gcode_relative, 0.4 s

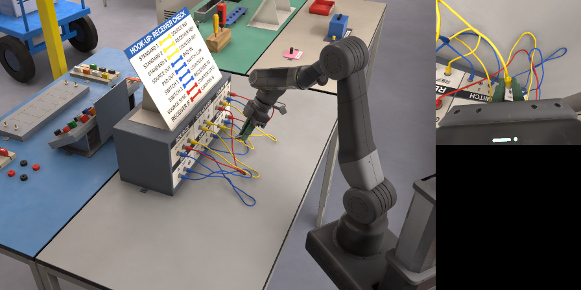R 545 163 145, 8 46 -88, -98 18 1, 14. Camera -656 863 1136, 72 -36 -60, -44 -90 0

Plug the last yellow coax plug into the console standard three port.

G91 G1 X62.3 Y15.5 Z25.4 A0.0 B0.1 C-26.3 S0.3
